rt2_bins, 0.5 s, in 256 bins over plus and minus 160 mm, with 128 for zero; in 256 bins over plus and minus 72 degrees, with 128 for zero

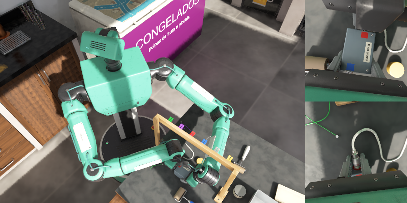R 492 161 831, -3 5 -100, -51 86 6, 20. L 564 195 826, -43 -26 -86, -51 86 -1, 60. Base. Camera 939 -43 2047, -58 15 -80, 32 94 -6

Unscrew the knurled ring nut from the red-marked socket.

0 127 128 128 174 154 135 192 128 128 128 128 128 128 139 128 128 128
